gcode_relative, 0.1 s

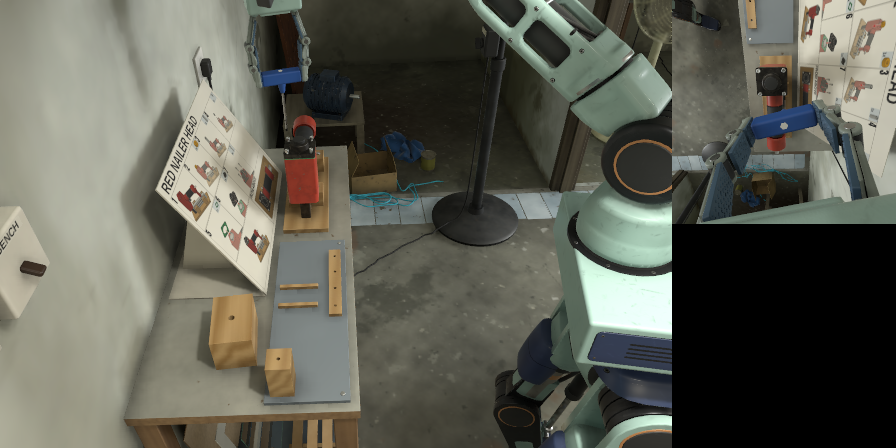R 605 -314 344, 0 0 -100, 90 43 0, 75. Base. Camera 293 633 783, 17 -75 -64, -98 -19 -4

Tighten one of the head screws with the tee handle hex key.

G91 G1 X0.2 Y-0.4 Z-0.8 A0.0 B0.0 C0.0 S65.0
